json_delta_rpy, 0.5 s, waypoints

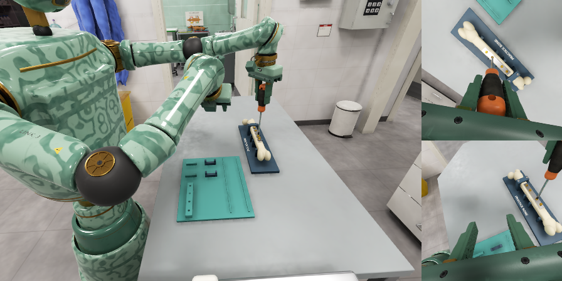R 477 118 1071, 1 71 -71, 100 -1 1, 50. L 632 227 1061, 3 2 -100, -68 74 0, 33. Base. Camera 572 -495 1345, -15 82 -54, 99 16 -3

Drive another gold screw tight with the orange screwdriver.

{"right": {"position": {"x": -0.1, "y": 0.3, "z": -0.2}}, "left": {"position": {"x": 2.2, "y": -4.5, "z": 0.5}, "rotation": {"roll": 1.2, "pitch": 0.7, "yaw": -67.4}, "grip": 0.00}, "base": {"forward": 0.0, "left": -0.1, "turn_left": 0.0}}
